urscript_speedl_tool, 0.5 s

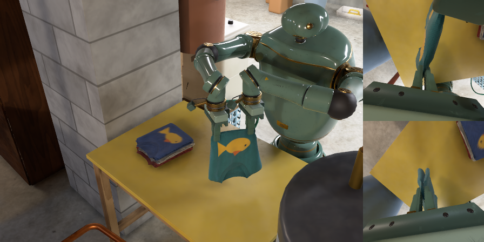R 94 840 1090, 1 100 -5, -28 6 96, 7. L 220 842 1128, 2 100 -6, -29 6 96, 6. Base. Camera 1098, -2 58 82, 100 3 0

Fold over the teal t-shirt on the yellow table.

speedl(in_tool([-0.081, -0.006, 0.028, -0.07, -0.02, -0.44]), a=5) # right
rq_move(244) # right
speedl(in_tool([-0.075, 0.050, 0.023, -0.06, -0.03, -0.43]), a=5) # left
rq_move(244) # left
set_base([0.000, 0.000, 0.000])
